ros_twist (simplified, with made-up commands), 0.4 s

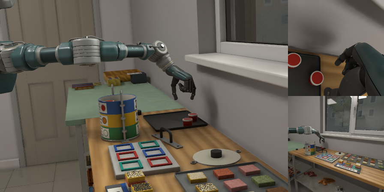R 527 -653 972, 0 0 -100, 43 -90 0, 34, tips 15 13 124, 15 80 125, 6 43 74, -10 41 66, -21 39 59. Base. Camera -713 -1540 1272, 73 66 -18, 66 -75 -7

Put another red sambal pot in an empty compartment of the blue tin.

twist: {linear: {x: 0.014, y: -0.013, z: -0.140}, angular: {x: 0.00, y: 0.00, z: -0.07}}
gripper: {position: 0.034}
thumb: {thumb_x: 0.000, thumb_y: 0.000, thumb_z: 0.000}
index: {index_x: 0.000, index_y: 0.000, index_z: 0.000}
middle: {middle_x: 0.000, middle_y: 0.000, middle_z: 0.000}
ring: {ring_x: 0.000, ring_y: 0.000, ring_z: 0.000}
little: {little_x: 0.000, little_y: 0.000, little_z: 0.000}
cmd_vel: {linear: {x: 0.000, y: 0.000}, angular: {z: 0.000}}
